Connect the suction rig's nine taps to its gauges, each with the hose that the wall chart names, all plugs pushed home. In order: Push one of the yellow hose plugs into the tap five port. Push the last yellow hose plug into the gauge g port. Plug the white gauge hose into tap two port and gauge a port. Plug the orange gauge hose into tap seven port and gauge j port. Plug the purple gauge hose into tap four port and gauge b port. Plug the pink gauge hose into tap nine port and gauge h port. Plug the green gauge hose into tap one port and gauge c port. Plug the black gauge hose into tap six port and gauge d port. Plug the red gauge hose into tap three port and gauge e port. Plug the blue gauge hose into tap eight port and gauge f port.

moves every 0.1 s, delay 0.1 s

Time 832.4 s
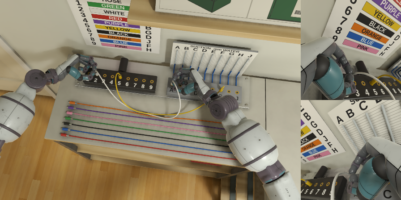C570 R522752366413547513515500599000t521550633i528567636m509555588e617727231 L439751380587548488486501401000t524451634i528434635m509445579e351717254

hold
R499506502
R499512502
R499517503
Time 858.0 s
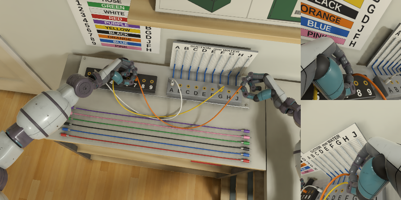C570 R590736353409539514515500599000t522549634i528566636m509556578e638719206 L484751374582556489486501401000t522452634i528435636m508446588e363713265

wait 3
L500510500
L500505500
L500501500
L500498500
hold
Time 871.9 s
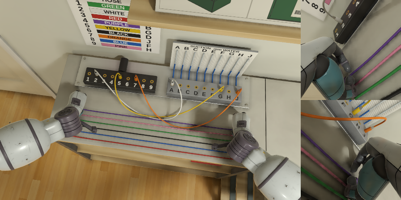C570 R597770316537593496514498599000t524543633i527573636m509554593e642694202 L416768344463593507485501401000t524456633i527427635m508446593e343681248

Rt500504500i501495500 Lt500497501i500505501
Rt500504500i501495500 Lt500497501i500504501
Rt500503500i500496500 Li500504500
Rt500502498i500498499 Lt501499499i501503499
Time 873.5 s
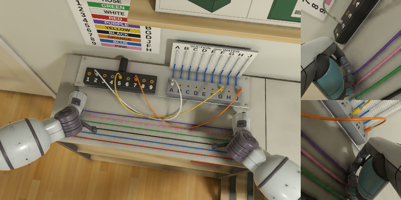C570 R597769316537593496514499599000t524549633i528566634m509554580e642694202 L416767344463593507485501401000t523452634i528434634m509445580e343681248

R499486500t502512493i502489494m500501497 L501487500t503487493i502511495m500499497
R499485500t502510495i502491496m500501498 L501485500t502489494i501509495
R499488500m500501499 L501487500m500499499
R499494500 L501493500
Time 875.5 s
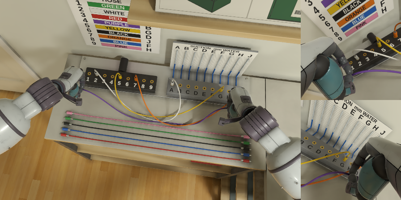C570 R572733333492600502515499599000t524548634i528566635m509556578e637685210 L433731354508600499485500401000t522451634i528434635m509444578e343674246

R462482526502500514500e486498521 L522482518498500486500t503487493i502511494
R462484526502500514500t503515492i503487493e485502522 L523484518499500485500t504485491i503513492
R462487526502500515500t503517490i503486491e484506523 L523487519499499484500t504483490i503515491
R461490527503500516500t503519489i503484490e484508522 L524491519498499484500t505481488i504517489
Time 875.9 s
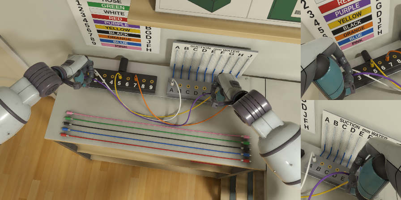C570 R554726345471596504515500599000t524548634i528566635m509556578e630685220 L444724361529596496485500401000t522452634i528435636m509444578e347675251

R461494527503500517500t504521487i504482488e484512521 L524494518498500483500t505479487i504518488
R462498526503500518500t504523485i504480486e485516519 L523498518498500482500t505477485i504520486
R466503523503500519500e488520515 L520504516498500482500
R471509520503500519500 L517509514498500482500
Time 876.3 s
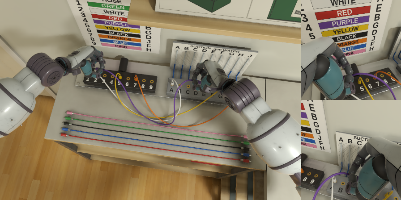C570 R539723355451587507515501599000t524549634i528566635m509556578e625689227 L454722368550586492485500401000t522451634i528435635m509444578e351678255

R476512517503501518500 L514512511498500481500
R481515513503501518500 L512515509498499481500
R486518509503500519500 L508518506498499481500
R492521506503500518500 L506520504498500482500
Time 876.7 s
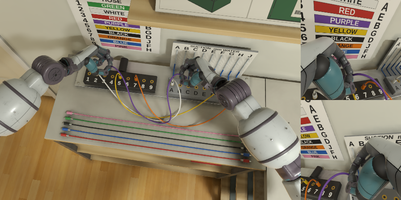C570 R527729363427568510515501599000t524549634i528566635m509556578e621704232 L461727373573567488484500401000t522451634i528435635m509444578e352693258

R497523504503501514500e501528496 L502522503498500486500
R499521502502501509500 L501521501499499491500
R500512500t504521487i504481488 L500513499t505478486i504519487
Rt503518490i503485491m500501499 L500504499500500498500t504482489i503515490m500499499
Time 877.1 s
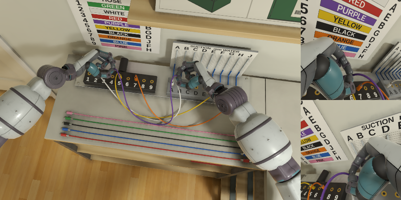C570 R526736364418557512515500599000t524549634i528566635m509556578e621713230 L462735374582556488485500401000t522451634i528435635m509444578e352703257

R500499499t502514492i502488493m500501498 Lt504486492i502512493m500499498
Rt502512493i502490494 Lt503488493i502510494m500500499
Rm500499500 Lm500500501
R500501500
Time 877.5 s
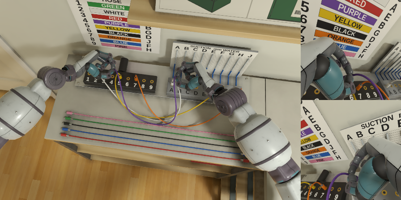C570 R526736364418556513515500599000t524548635i528566636m509557577e621713230 L462735373582556487485500401000t522452634i528435636m509444577e352704257

Rm500500501 Lm500500501
R500501500m500500501
hold
hold
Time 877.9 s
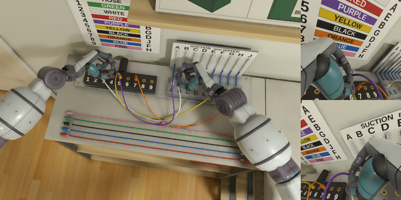C570 R526736364418556513515500599000t524548635i528566636m509556578e621713230 L462735373582556487485500401000t522452634i528435636m509444578e352704257

hold
R499506500499500502500 L500506499500500502500e500496500
R499512499499500503500 L500512499501500503500e500497500
R500516500499500503500 L501514500501500503500
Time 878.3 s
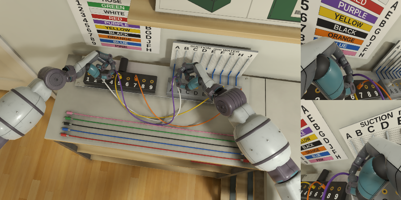C570 R525739364417555512515501599000t524548635i528566636m509556578e621715230 L462737373581557488485500401000t522452634i528435636m509444578e352703257

R500516500499500503500 L501514500500500503500
R499515500499500504500 L501513500500500503500
R499516500498500504500 L500514499501500503500
R500515500498500503500 L500515499501500503500
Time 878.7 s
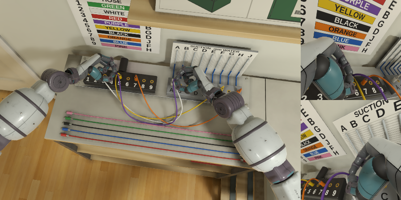C570 R525745364414550511515504599000t524548635i528566636m509556578e620721229 L463743373578561488485500401000t522452634i528435636m509444578e353704258

R500515500499500503500 L500514500500500503500
R501512500 L501511500500500502500
R501510500 L500509500
R501505500 L499507501
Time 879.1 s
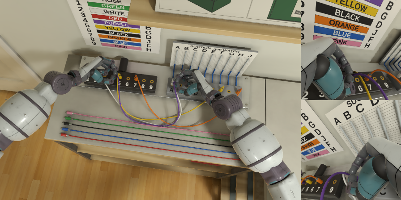C570 R525751364413548511515505599000t524548635i528566636m509556578e619725229 L463749373577563488485500401000t522452634i528435636m509444578e353705258

R501505500e500499501 L498505501
R502505501 L498503501
R503506501t502514492i502488493 L498503502
R503507501t503517490i503486491 L499504502
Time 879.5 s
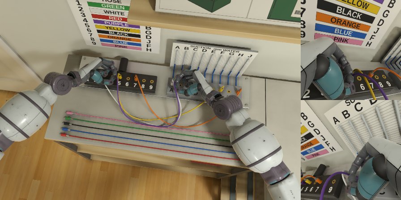C570 R526751364413548511515505599000t525548635i530566636m509556578e619725229 L462750373577563488485500401000t522452634i528435636m509444578e353706258

Rt502519489i501484490 L499504502
R503502502500500499500t501521487i498483488 L497502503499500499500t504485492i503512493m500500501e501500501
R506504502501500498500t503522486i502481487 L494501504499500497500t504483490i503514491e500503500
R508504504501500498500t504523485i503480486 L494502505499500496500t505481489i504516490
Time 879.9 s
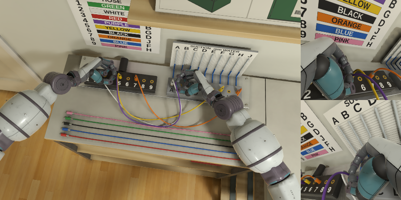C570 R527751364413549511515504599000t524549634i529565636m509556578e620725228 L461750374578562488485500401000t522452635i528435636m509444578e354707258

R508504504501500498500 L493503506500500497500t505479487i504517488
R507505504501500498500 L493503506500500497500t505477486i504519487
R507505504501500498500 L493504506499500497500t506476485i505520486
R508505504501500497500 L494504506499500496500
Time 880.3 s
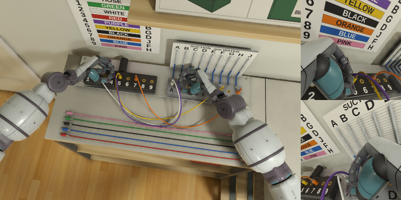C570 R529751365415551512515502599000t523549634i528565635m509556578e620725228 L459749376580558488485501401000t522452634i528435636m509444579e354710258

R507505503 L494505506499500496500
R505505502
R501502502501500499500t504522486i504481487
Rt504520488i503483489
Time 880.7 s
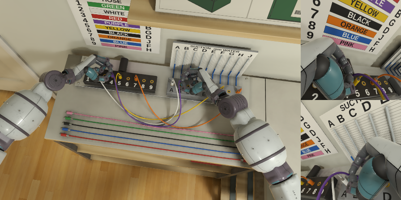C570 R532752366416553513515500599000t523549634i528565636m509556578e620725228 L457749377583555487485500401000t522452634i528435636m509444579e354713258

R500501501500500500500t503516491i502487492m500501499 Lt505477486i504519487
Rt503512493i502490494 Lt505480488i504517489m500501500
Lm500501501
Rm500499501 Lt504482489i503515490
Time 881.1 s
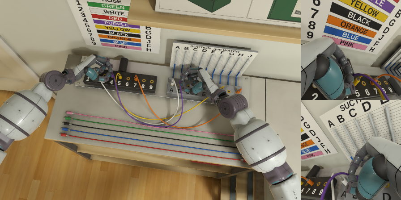C570 R532752366416553513515500599000t524549634i529566636m509557577e620725228 L457749377583555487485500401000t522452635i528435636m509444579e354713258

Lt504484491i503512492m500500502
L499505501t503487493i502510494m500500503
L499510501t503490495i502508496m500501503
L500514501t503492496i501505497m500501504
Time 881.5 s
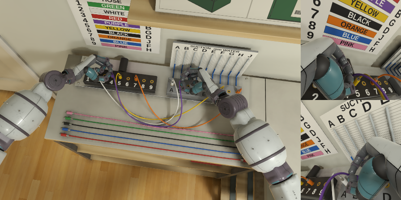C570 R532752366416553513515500599000t524549634i529566636m509556578e620725228 L457749377583555488485501401000t522452634i528435636m509445582e354713258

L500516500t502494497i500504498m500501504
L500516500i500504498m500500504
Lm500500503
L500513500
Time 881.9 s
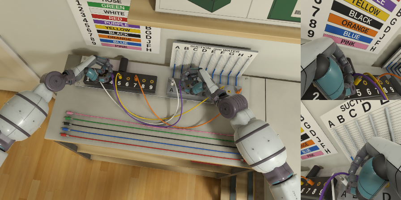C570 R532752366416553513515500599000t524549634i529566636m509556578e620725228 L457751378583554488485501401000t522453634i528435635m509446587e354715258

hold
L501514500
hold
L500515499
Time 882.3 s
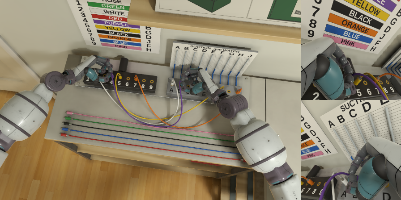C570 R532751366416553513515500599000t524549634i529566636m509556578e620725228 L457751378583555488485501401000t523453634i528435635m509446587e354715258

hold
hold
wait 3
R499504502
R499505502
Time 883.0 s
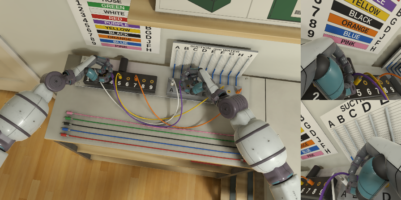C570 R532752366416553513515500599000t524549634i529566636m509556578e620725228 L457751378583555488485501401000t523453634i528435635m509446587e354715258

R500506502
R500506502
hold
Rt502509495i501492496m500500501
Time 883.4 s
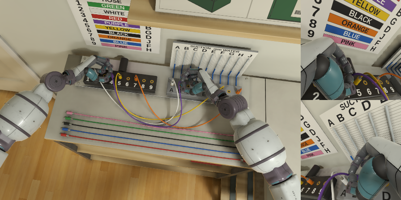C570 R532753365416553513515500599000t524549634i529566636m509556578e620726228 L457751377583555488485501401000t523453634i528435635m509446587e354715258

Rt501507496i500495497m500500503
Rt501505497i500496498m500499505
Rm500499505
Rm500499504
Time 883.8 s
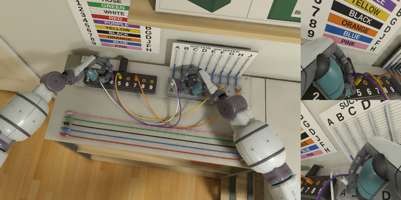C570 R532753365416553513515500599000t523548635i528566636m509555582e620726228 L457751378583555488485501401000t523453634i528435635m509446587e354715258

R500503503m500500503
R500504504
hold
Rm500500501
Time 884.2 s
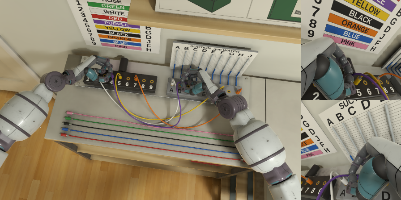C570 R532753366416553513515500599000t523548634i528566636m509555586e619726228 L457751378583555488485501401000t523453634i528435635m509446587e354715258

hold
hold
L500509500
L500504500
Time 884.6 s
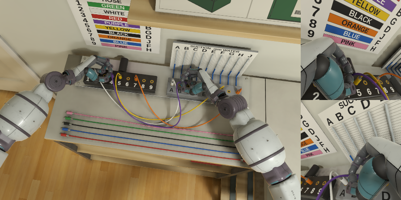C570 R532753366416553513515500599000t523548634i528566636m509555586e619726228 L457751378583555488485501401000t523453634i528435635m509446587e354715258

L500500500m500500501
L500497499
L500497499
L500498500
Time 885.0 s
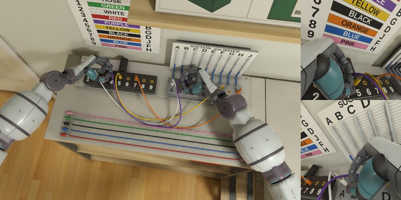C570 R532754367416553513515500599000t523548634i528566636m509555586e619726228 L457750377583555487485500401000t522452634i528434636m509446588e354714258

hold
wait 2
Lt502495497i500503497
Lt502499498i500498498m500500502
Lt502505499i499493499m500500503
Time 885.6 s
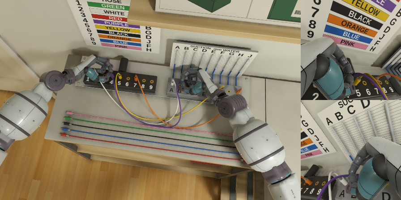C570 R532754367416553513515500599000t523548634i528566636m509555586e619726228 L457750377583555487485500401000t522452634i528434636m509446588e354714258

Lt502507500i499492500
Lt501507500i499493501m500500503
Lt500505500
Lt500502500
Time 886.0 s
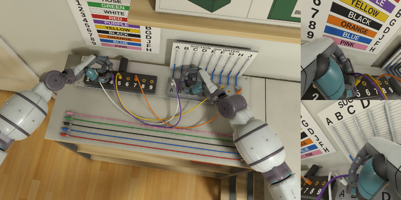C570 R532754366416553513515500599000t523548634i528566636m509555586e619726228 L457750377583555487485500401001t524458634i527426635m509446591e354714258

Lt499500500
R500498500 L499498500t500499500
R499493500 L497494500
R498486499 L496488500t500499500
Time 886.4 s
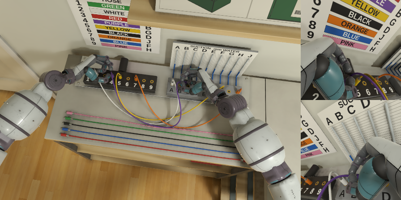C570 R532753367416553513515500599000t523548634i528566636m509555586e620726228 L457749377583555487485500401003t524459633i527425636m509446593e354713258

R497480498500500499500 L497482499
R493475497e504479503 L502477496e496484499
R489471495499500498500e503476504 L509474493500500501500
R487474494499500497500e502479503 L515477491
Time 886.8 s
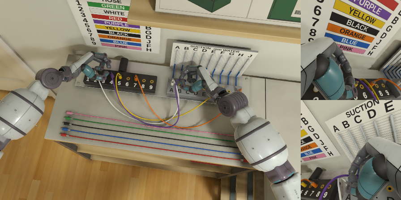C570 R529744366417554513515500599000t523548634i528566636m509555586e621718229 L457741376583555487485500401003t524459633i527425636m509446593e352707257

R487481494 L517482492500500501500
R491490496500500499500 L513490494
R496495498
R499499500 L501500500
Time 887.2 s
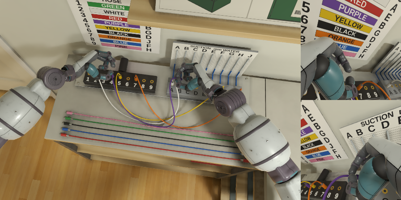C570 R525737363418556513515500599000t523548634i528566636m509555586e621714230 L463734373582556487485500401003t524459633i527425636m509446593e352703257

hold
hold
hold
hold
R500499498
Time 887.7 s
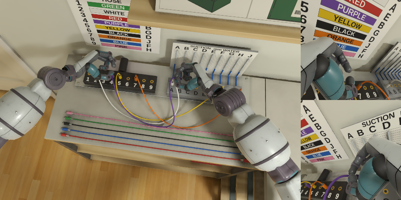C570 R525737363418556513515500599000t523548634i528566636m509555586e621714230 L463734373582556487485500401003t524459633i527425636m509446593e352703257

R500498498
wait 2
R500500500
hold
R503503499500500503500
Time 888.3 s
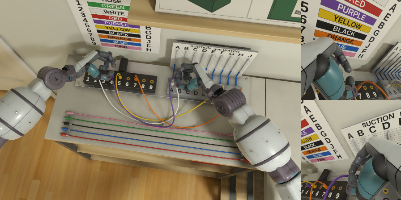C570 R525736363418556513515500599000t523548634i528566636m509555586e622714230 L463734373582556487485500401003t524459633i527425636m509446593e352703257

R509510499499500508500
R513517499498501511500
R512520500499501513500m500500501
R508521500499500511500
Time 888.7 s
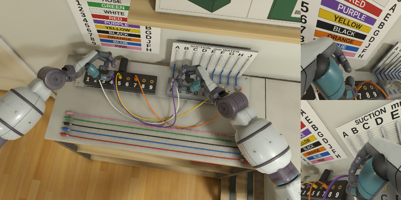C570 R528740362413548512516503599000t523548634i528566636m509555586e622720227 L462734373582556487485500401003t524459633i527425636m509446593e352703257

R504522500499500507500e497523494
R499517500500501504500e497514497
R493511500e496507502
R488505501e496502504
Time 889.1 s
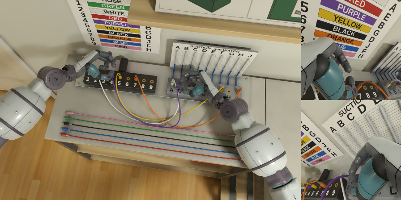C570 R529748362408537513516506599000t523548634i528566636m509555587e621731225 L463734373582556487485500401003t524459633i527425636m509446593e352703257

R486502502e495499506
R490502502e496498505
R497502501e499499502
R502502500e500501500
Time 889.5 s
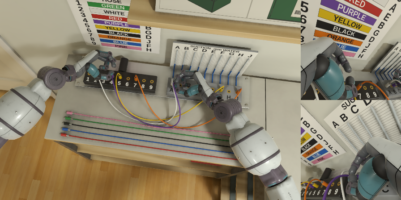C570 R524749363408537513516505599000t523548634i528566636m509555587e619730227 L462734373582556487485500401003t524459633i527425636m509446593e352703257

Re500501499
hold
hold
hold
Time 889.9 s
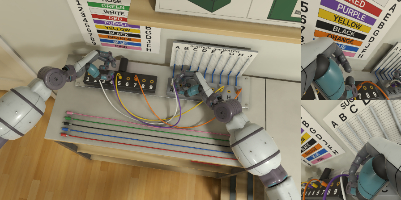C570 R525750363408537513516505599000t523548634i528566636m509555587e619731226 L462734373582556487485500401003t524459633i527425636m509446593e352703257

R502500501
R503499502
R503502501
R502506500
R501507500
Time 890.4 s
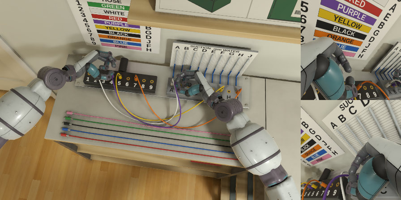C570 R526750364408537513516505599000t523548634i528566636m509555587e619732226 L463734373582556487485500401003t524459633i527425636m509446593e352703257

R501505501
R502504501
R503505501
R503506501
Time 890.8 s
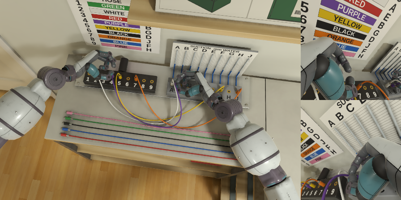C570 R526752364408537513516505599000t523548634i528566636m509555587e619733226 L462734373582556487485500401003t524459633i527425636m509446593e352703257

hold
R503507501
Rm500500501
hold
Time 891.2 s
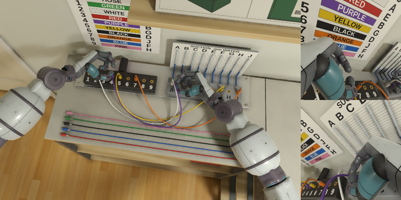C570 R526752364408537513516505599000t523548634i528566636m509555587e619733226 L462734373582556487485500401003t524459633i527425636m509446593e352703257

hold
R504509502
R505512502
hold
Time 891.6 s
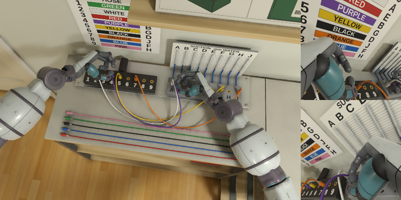C570 R527751364408537513516505599000t523548634i528565636m509555588e618734226 L462734373582556487485500401003t524459633i527425636m509446593e352703257

R505512501
R507510502499500497500
R508509503500499495500
R509507504500499494500
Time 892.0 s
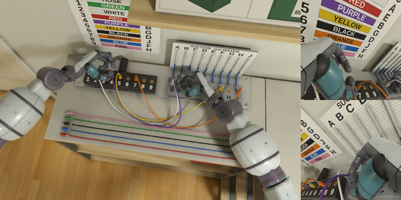C570 R527751364409540513516504599000t523547634i529565636m509555588e619732226 L462734373582556487485500401003t524459633i527425636m509446593e352703257

R509507504500500494500e503488503
R508507503500500493500t501507497i500496497
R507507502500500493500t501508496i500495497
R505504503500500494500
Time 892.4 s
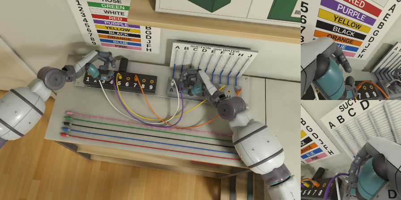C570 R530751365413547513515501599000t523547634i528566636m509555588e620726227 L463734373582556487485500401003t524459633i527425636m509446593e352703257

R506503503500499494500
Rt502510496i501493496m500500499
hold
hold
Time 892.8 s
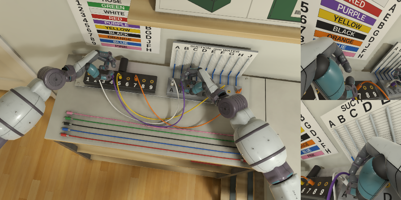C570 R532751366416553512515500599000t523547634i528566636m509555588e620725228 L462734373582556487485500401003t524459633i527425636m509446593e352703257

Rt503511495i502492496m500500499
Ri502491495m500500498
Rt503512494
Rt502510496i501492496
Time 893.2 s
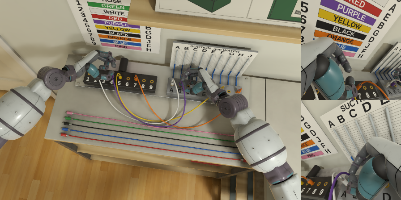C570 R532752366416553512515500599000t523548634i528566636m509555586e620725228 L463734373582556487485500401003t524459633i527425636m509446593e352703257

R500504500t501507497i500495497
R500509500t501506497m500500502
R500514501i500496497
R500516501m500500502
